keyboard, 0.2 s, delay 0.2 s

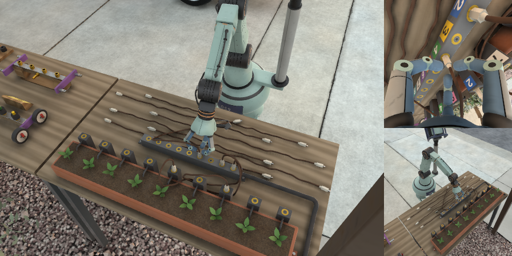R -3 979 704, -15 93 -33, -38 -37 -85, 23, tips 0 -19 133, 17 10 133, -17 10 133. Base. Camera 1908, -3 77 64, 100 3 0

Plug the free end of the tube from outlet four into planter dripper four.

> x1
